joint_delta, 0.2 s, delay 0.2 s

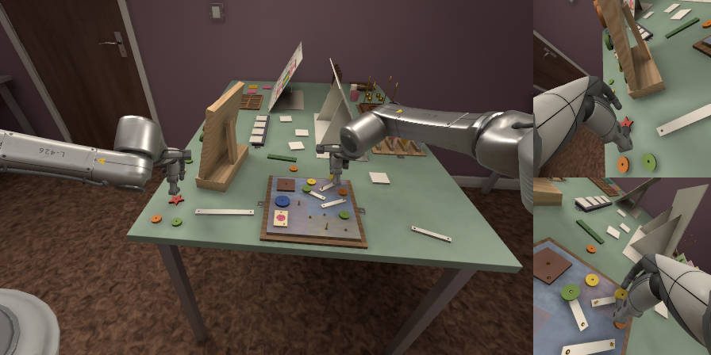R joints 98 19 -103 48 -86 42 -142, 783 85 54, 0 -1 -100, 95 31 -1, 11, tips 17 32 122, 18 71 124, 7 48 70, -11 46 62. L joints 72 100 -94 130 44 -57 93, 547 473 80, -1 0 -100, -90 -44 1, 22, tips 15 -24 122, 17 -78 123, 7 -47 80, -11 -43 71. Torso joints 615. Base. Head 23 37. Camera 135 37 527, 73 31 -61, 39 -92 0

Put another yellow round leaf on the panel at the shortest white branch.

R499497498495498498506489t499506499i500495499m500500501r500500501 L486482493314620708210499t500500500i500500500m500500500r500500500 B500500500 E500500
